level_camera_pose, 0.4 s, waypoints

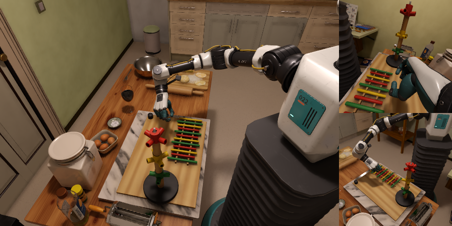R -16 777 778, 37 87 -32, -33 -20 -92, 12, tips 17 27 106, 18 64 108, 7 43 74, -10 40 66, -21 39 60. Base. Camera 1712, -2 69 73, 100 3 0
R496694444537587468467480408012t500500500i500500500m500500500r500500500l500500500 B500500500

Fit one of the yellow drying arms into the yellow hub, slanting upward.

R515716468514593466478469407010t501502500m500501500r500500499
